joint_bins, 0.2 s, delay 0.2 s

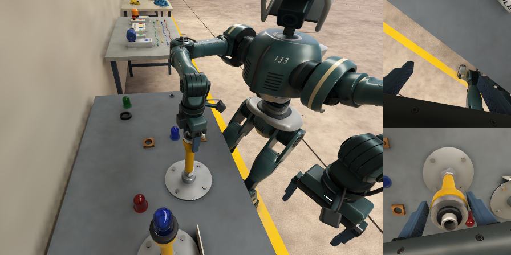R joints 95 1 -87 68 -87 95 80, 491 55 217, 0 -1 -100, 21 98 -1, 65. L joints -26 116 23 100 112 -81 19, 415 424 244, 0 0 -100, 0 -100 0, 110. Torso joints 357. Base. Camera 770 424 684, -45 -60 -66, -82 57 4

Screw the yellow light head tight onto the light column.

128 129 128 130 128 127 116 114 128 128 128 128 128 128 128 255 128 128 128 128
